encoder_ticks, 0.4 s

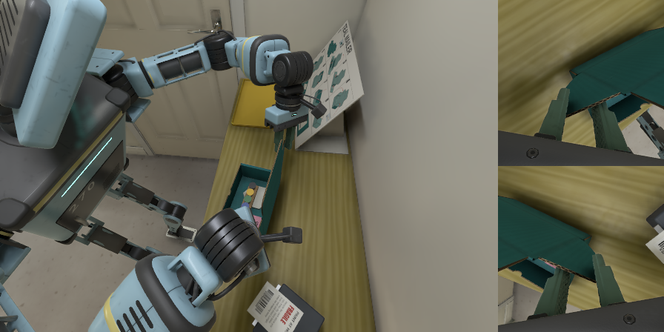R joints 127 20 -82 78 100 -83 24, 587 -24 169, 5 32 -95, 59 -78 -23, 28. L joints 124 47 -77 85 103 -90 4, 586 245 169, 5 -32 -95, -60 -77 23, 28. Torso joints 342. Base. Camera 641 -152 668, -21 51 -83, 95 31 -5
3490,2271,1117,2940,3181,1104,2322,28,3454,2578,1171,3015,3217,1019,2093,28,342,0,0,2048

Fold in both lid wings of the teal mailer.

3519,2291,1070,3039,3129,1154,2525,18,3456,2621,1157,3128,3165,1076,2278,18,345,0,0,2048
